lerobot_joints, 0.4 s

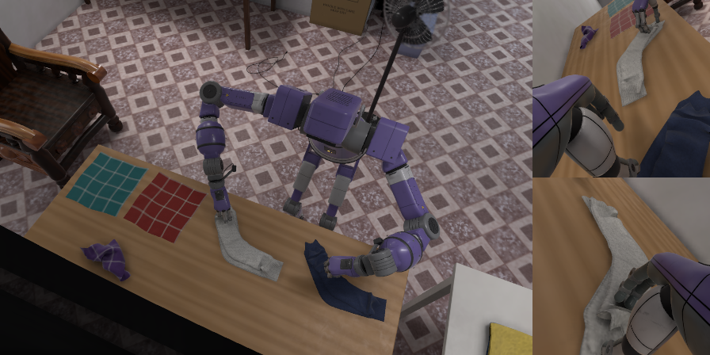R joints 71 88 -69 118 85 -25 -14, 427 -298 820, 7 6 -100, 78 63 9, 50, tips 15 15 124, 24 79 125, 6 79 125, -10 40 66. L joints 81 48 -32 98 90 -89 -37, 512 194 962, 1 0 -100, -26 97 0, 24, tips 15 -19 124, 15 -74 125, 7 -43 74, -10 -40 66. Torso joints 387. Base. Camera 948 116 2184, -47 -21 -86, -43 90 1
{"right_j1.pos": 71.3, "right_j2.pos": 87.9, "right_j3.pos": -69.4, "right_j4.pos": 117.7, "right_j5.pos": 85.0, "right_j6.pos": -25.0, "right_j7.pos": -13.8, "right_grip.pos": 52, "right_thumb_x.pos": 14.9, "right_thumb_y.pos": 14.5, "right_thumb_z.pos": 124.4, "right_index_x.pos": 23.8, "right_index_y.pos": 79.1, "right_index_z.pos": 125.3, "right_middle_x.pos": 6.4, "right_middle_y.pos": 79.4, "right_middle_z.pos": 125.2, "right_ring_x.pos": -10.0, "right_ring_y.pos": 40.3, "right_ring_z.pos": 66.1, "left_j1.pos": 81.4, "left_j2.pos": 47.6, "left_j3.pos": -32.3, "left_j4.pos": 98.3, "left_j5.pos": 90.4, "left_j6.pos": -89.4, "left_j7.pos": -37.1, "left_grip.pos": 25, "left_thumb_x.pos": 14.9, "left_thumb_y.pos": -19.3, "left_thumb_z.pos": 124.2, "left_index_x.pos": 15.0, "left_index_y.pos": -73.9, "left_index_z.pos": 125.4, "left_middle_x.pos": 6.6, "left_middle_y.pos": -43.1, "left_middle_z.pos": 74.3, "left_ring_x.pos": -10.0, "left_ring_y.pos": -40.0, "left_ring_z.pos": 65.8, "t1.pos": 386.8, "forward.pos": 0.0, "left.pos": 0.0, "turn_left.pos": 0.0}

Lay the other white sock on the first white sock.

{"right_j1.pos": 71.0, "right_j2.pos": 87.5, "right_j3.pos": -69.6, "right_j4.pos": 117.3, "right_j5.pos": 84.7, "right_j6.pos": -24.6, "right_j7.pos": -13.9, "right_grip.pos": 52, "right_thumb_x.pos": 15.1, "right_thumb_y.pos": 14.9, "right_thumb_z.pos": 124.5, "right_index_x.pos": 23.9, "right_index_y.pos": 79.2, "right_index_z.pos": 125.3, "right_middle_x.pos": 6.3, "right_middle_y.pos": 78.6, "right_middle_z.pos": 125.4, "right_ring_x.pos": -10.0, "right_ring_y.pos": 40.5, "right_ring_z.pos": 66.6, "left_j1.pos": 81.4, "left_j2.pos": 47.6, "left_j3.pos": -32.4, "left_j4.pos": 98.3, "left_j5.pos": 90.4, "left_j6.pos": -89.4, "left_j7.pos": -37.1, "left_grip.pos": 25, "left_thumb_x.pos": 14.7, "left_thumb_y.pos": -19.1, "left_thumb_z.pos": 124.0, "left_index_x.pos": 14.9, "left_index_y.pos": -73.6, "left_index_z.pos": 125.4, "left_middle_x.pos": 6.5, "left_middle_y.pos": -43.2, "left_middle_z.pos": 74.5, "left_ring_x.pos": -10.0, "left_ring_y.pos": -40.0, "left_ring_z.pos": 65.9, "t1.pos": 386.8, "forward.pos": -0.1, "left.pos": 0.2, "turn_left.pos": 0.0}
